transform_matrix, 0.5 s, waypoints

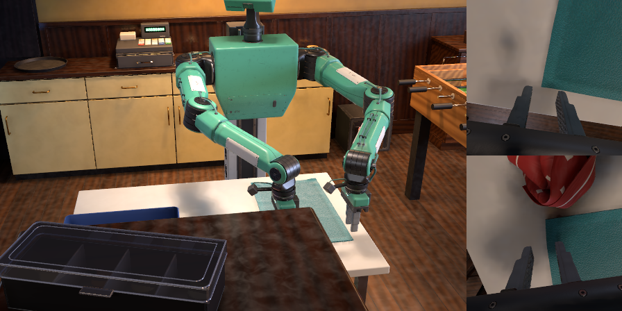R 771 -43 61, -1 1 -100, -100 0 1, 30. L 771 176 62, -1 -1 -100, -100 0 1, 33. Base. Camera 2127 -396 954, -90 14 -42, 16 99 -1
right matrix: 0.001 -1.000 -0.015 0.771 -1.000 -0.001 0.005 -0.043 -0.005 0.015 -1.000 0.061; gripper: 0.030
left matrix: 0.003 -1.000 -0.012 0.771 -1.000 -0.003 -0.007 0.176 0.006 0.012 -1.000 0.062; gripper: 0.033
base: 0.000 0.000 0.000

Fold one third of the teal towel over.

right matrix: -0.014 -1.000 -0.014 0.763 -1.000 0.014 0.003 -0.055 -0.003 0.014 -1.000 0.015
left matrix: -0.013 -1.000 -0.008 0.769 -1.000 0.013 -0.006 0.168 0.006 0.008 -1.000 0.016
base: 0.000 0.000 0.001
